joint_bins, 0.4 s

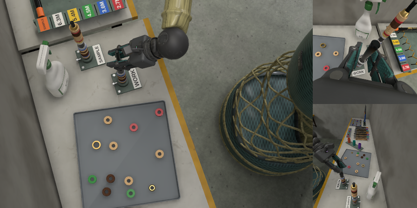R joints 100 28 83 116 51 83 92, 769 39 235, 71 0 -71, 0 -100 0, 26. Torso joints 539. Camera 642 452 1371, -1 -24 -97, -100 -8 2

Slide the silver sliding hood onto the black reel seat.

125 128 125 128 124 127 130 2 128
